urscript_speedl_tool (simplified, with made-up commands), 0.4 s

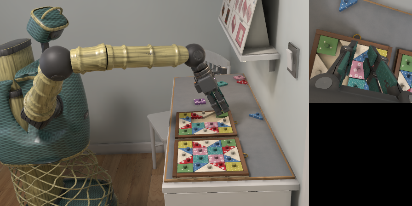R 208 541 1250, 41 91 -5, -13 1 -99, 26. Base. Camera 629, -3 37 93, 100 9 0

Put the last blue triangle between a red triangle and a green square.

speedl(in_tool([0.172, -0.099, 0.072, 0.02, 0.38, -0.06]), a=5)
rq_move(197)
set_base([0.000, 0.000, 0.000])
